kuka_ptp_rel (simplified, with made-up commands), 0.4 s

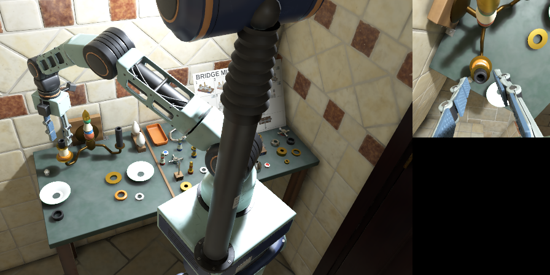R joints -25 61 -13 65 14 56 69, 635 198 165, 0 0 -100, -85 -52 0, 48. Torso joints 423. Base. Camera -355 473 1049, 53 -52 -67, -64 -76 9

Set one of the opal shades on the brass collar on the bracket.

PTP_REL {A1 -4.17, A2 -3.80, A3 3.35, A4 9.74, A5 -3.40, A6 -6.57, A7 -9.68}
GRIP(94.5)
